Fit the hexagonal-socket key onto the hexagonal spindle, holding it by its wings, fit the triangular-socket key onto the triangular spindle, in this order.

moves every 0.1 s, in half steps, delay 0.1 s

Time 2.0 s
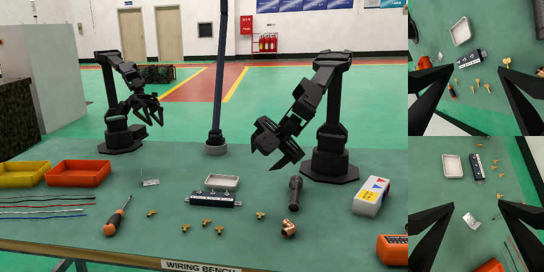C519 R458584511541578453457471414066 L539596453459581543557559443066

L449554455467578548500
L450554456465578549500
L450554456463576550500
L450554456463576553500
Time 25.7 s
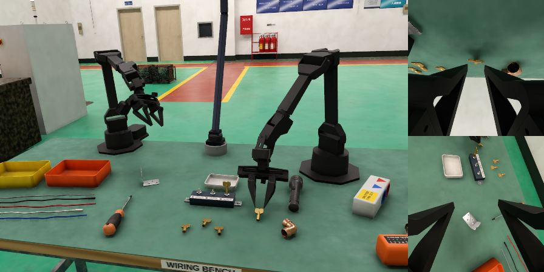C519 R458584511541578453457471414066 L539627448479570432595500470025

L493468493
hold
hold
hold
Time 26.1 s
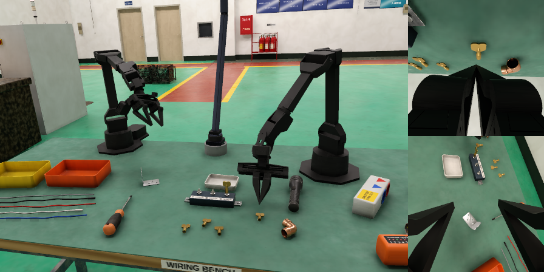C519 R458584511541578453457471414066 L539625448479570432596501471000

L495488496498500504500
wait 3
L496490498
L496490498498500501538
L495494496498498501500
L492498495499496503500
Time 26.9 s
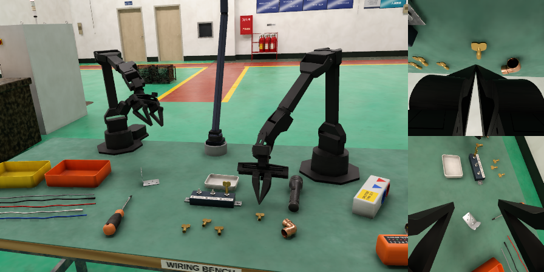C519 R458584511541578453457471414066 L539625448479570432596501471005

L492506495499490503500
L492508495499488503500
L494508494498488501500
L493504493498490501500
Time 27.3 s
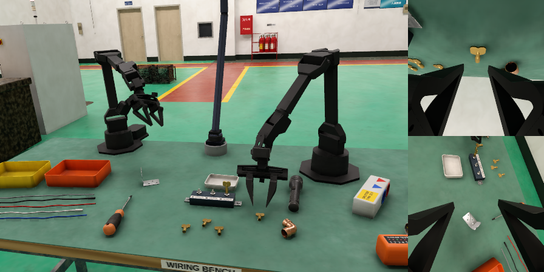C519 R458584511541578453457471414066 L539627448482570431597501476038

L493500493
hold
hold
hold
hold
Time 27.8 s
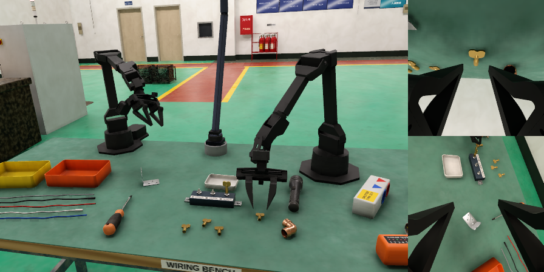C519 R458584511541578453457471414066 L539629447485571431598501479038

L494502499499500503500
L498514501500502500500
L499524503
L501532502
L498528501500502500500
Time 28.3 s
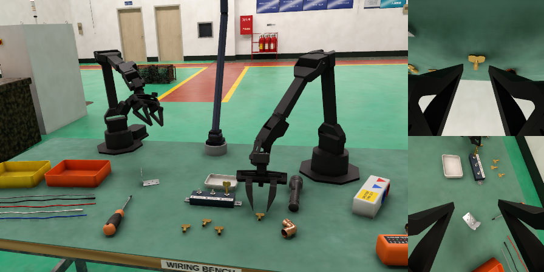C519 R458584511541578453457471414066 L539632447485571431598501479038

L497522499
hold
hold
L500510500502500499500
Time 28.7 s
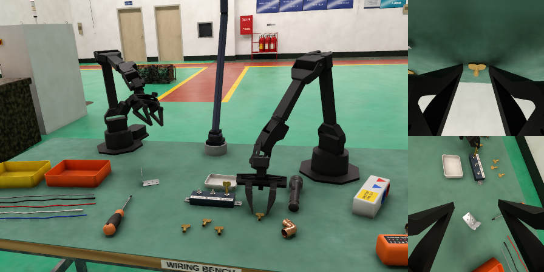C519 R458584511541578453457471414066 L539634447484570431598501479038

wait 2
L500506500
L500504500502500499462
hold
L502504499
hold
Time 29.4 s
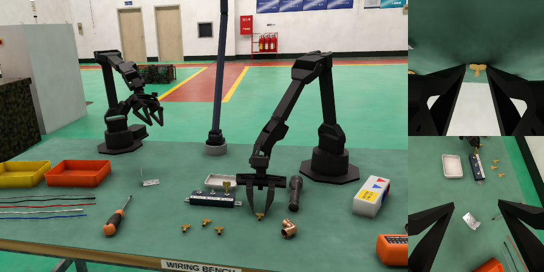C519 R458584511541578453457471414066 L538634448484570431598501478025

hold
hold
L495478496499498503500
L487454494497500507500
L486434493495500508500
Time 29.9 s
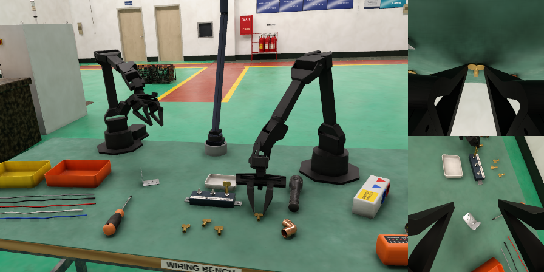C519 R458584511541578453457471414066 L539634448484571431598500478024

L485420491495498510500
L487426492
L488438493
hold
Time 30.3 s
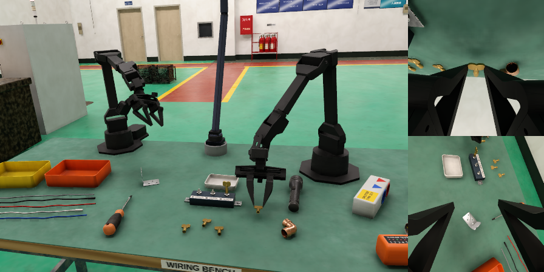C519 R458584511541578453457471414066 L538627448484570431598501478024

L490464495
L490470495
hold
hold
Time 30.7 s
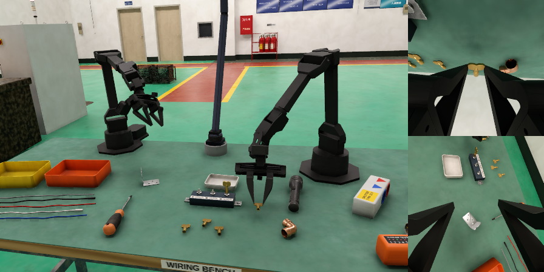C519 R458584511541578453457471414066 L538625448484571431598501479024

L482464498493508500500
L473456503487520492500
L463444512482538476500
L454434518476552463500
L446428523472562449500
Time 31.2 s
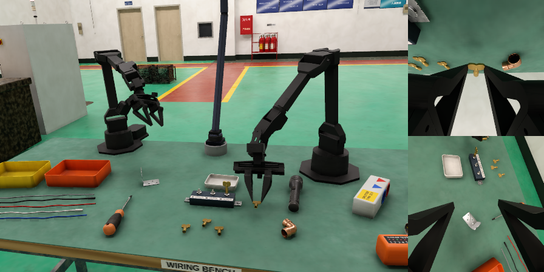C519 R458584511541578453457471414066 L536623448483570430595493469024

L442428524470564443500
L441440527470566439500
L442452528472566435500
L442458528471566433500
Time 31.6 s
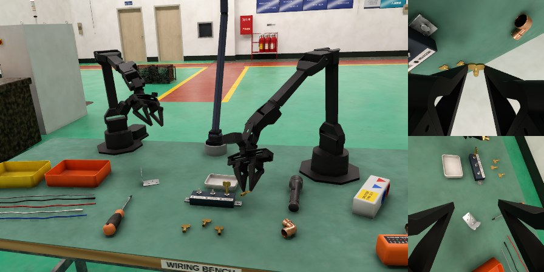C519 R458584511541578453457471414066 L529616453480566427568456441024

L442460528471564430500
L444462527471562430500
L445464529471562430500
L445472529473560429500
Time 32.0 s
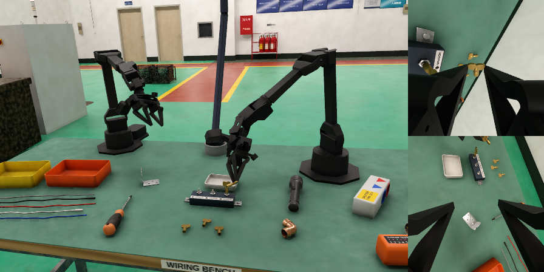C519 R458584511541578453457471414066 L521611457478563425516427434024

L444480532474558427500
L444486532475558425500
L444488532477558424500
L446488531478556426500
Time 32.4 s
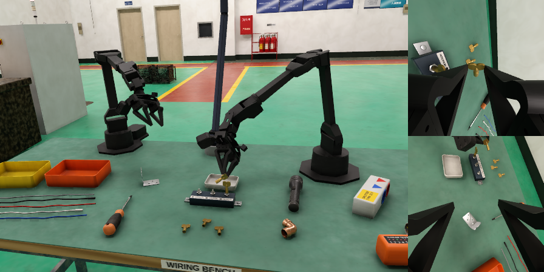C519 R458584511541578453457471414066 L513609462479561424459424450024

L446490531480556425500
L444492532480556425500
L443494533481556424500
L444496532482556425500
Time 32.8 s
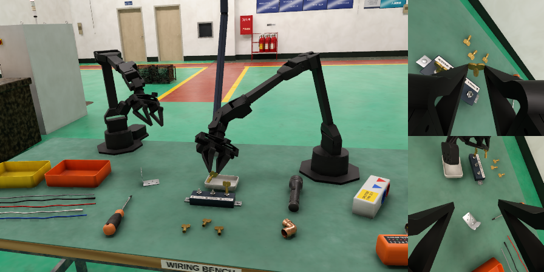C519 R458584511541578453457471414066 L505609467482561423416450480024

L446498531485552429500
L454504525486544442500
L463508520490532456500
L477512513494520476500
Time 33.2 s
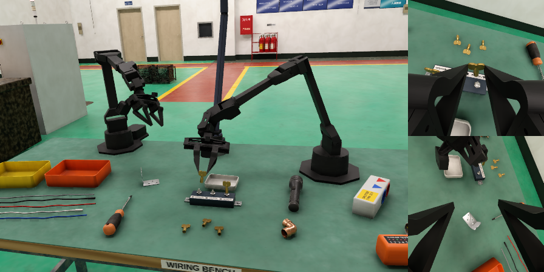C519 R458584511541578453457471414066 L498611472485562423401491512024

L489510505497510488500
L494504502
hold
hold
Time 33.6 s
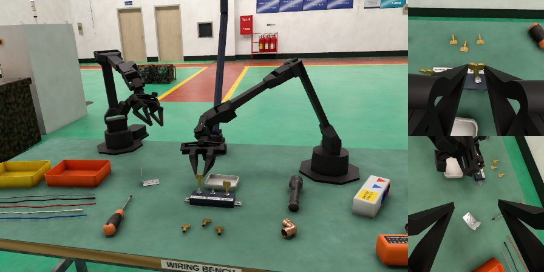C519 R458584511541578453457471414066 L496615474486562423402504521024

hold
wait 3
L489492502
L486494504
L483496504
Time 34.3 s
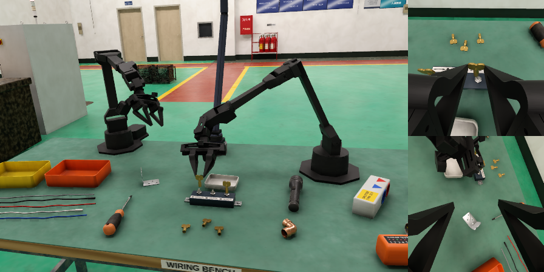C519 R458584511541578453457471414066 L496616474487562423402505521024

L482494505499502506500
hold
hold
hold
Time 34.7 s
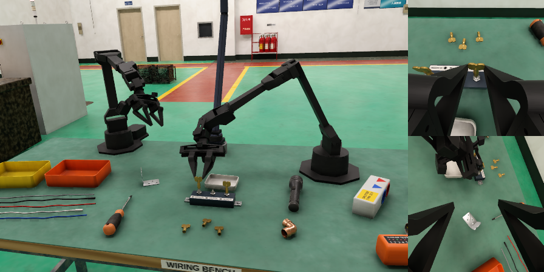C519 R458584511541578453457471414066 L495617474486562423402505521024

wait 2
L487488502
L486492504500500507500
L489498505
L492502505499500506500
L493502504
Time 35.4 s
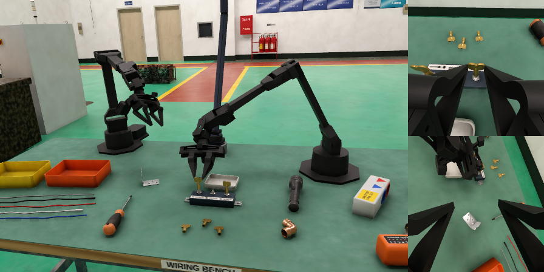C519 R458584511541578453457471414066 L495618474486562423402504520024

L493504504
hold
L493500504
hold
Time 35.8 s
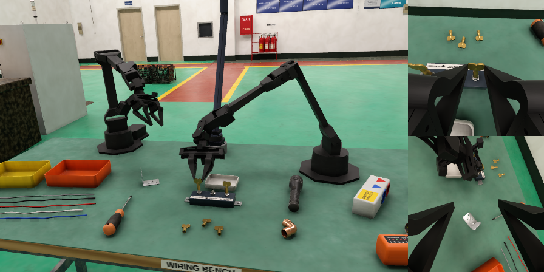C519 R458584511541578453457471414066 L495619474486562422402503520024

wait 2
L493484507501502504500
L493470507501502509500
L494470509
L495474510503502508500
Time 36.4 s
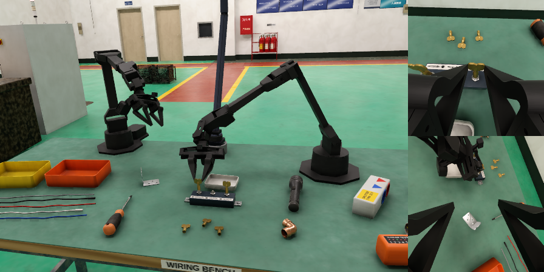C519 R458584511541578453457471414066 L495619474486561422402503520024

L498492511503502505500
L501508509503502501500
L501514509502502499500
L503516508
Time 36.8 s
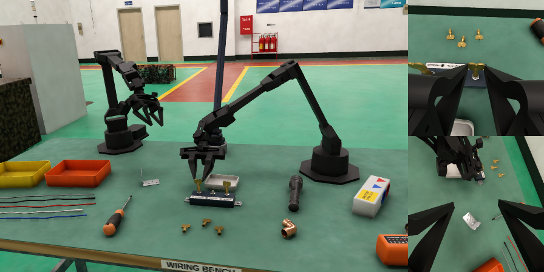C519 R458584511541578453457471414066 L495619474486562423402502520024

hold
hold
L502508506
L499506506502500499514
hold
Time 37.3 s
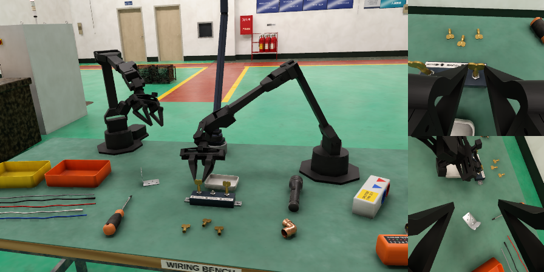C519 R458584511541578453457471414066 L495620474485562423402503521024

hold
L495494503499502503500
L495486503
L490456507498502508500
L489420512499502513500
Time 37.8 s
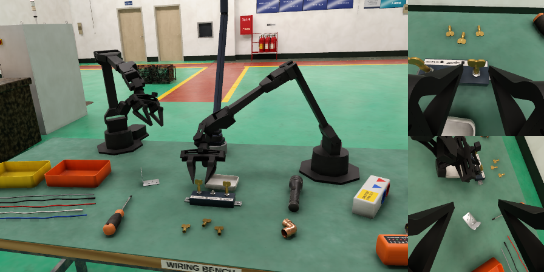C519 R458584511541578453457471414066 L495622475486563423402503520038

L496390519497502514500
L507366526499502517500
L521352529500502522500
L534350526500502526500
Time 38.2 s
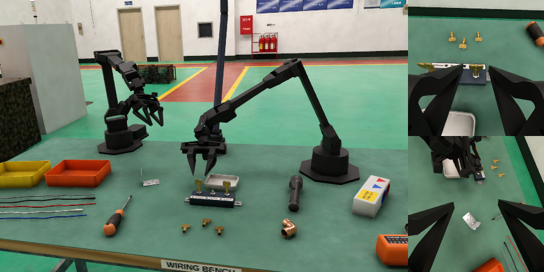C519 R458584511541578453457471414066 L496613477484562423402502521038

L538364518500502526500
L534390511500502522500
L525424505
L516450502499502510500
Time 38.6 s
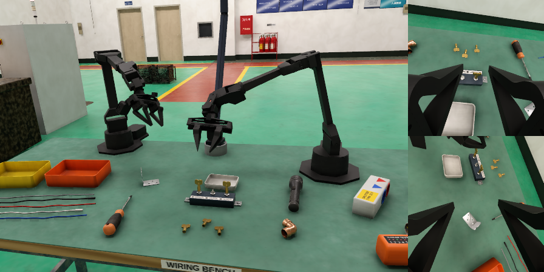C519 R458584511541578453457471414066 L500595481477560423403491522038

hold
hold
hold
hold
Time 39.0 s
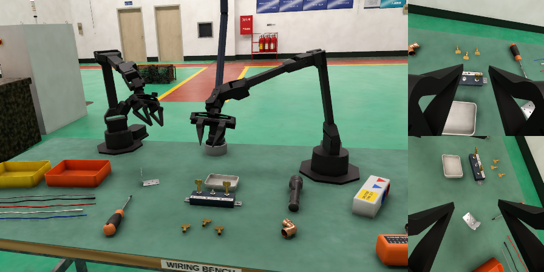C519 R458584511541578453457471414066 L502592481476560423403490523038

hold
hold
hold
hold
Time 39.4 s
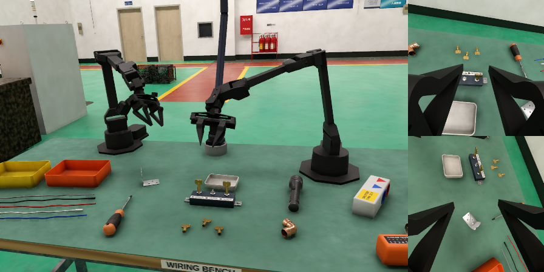C519 R458584511541578453457471414066 L502592481476560423403490523038

hold
hold
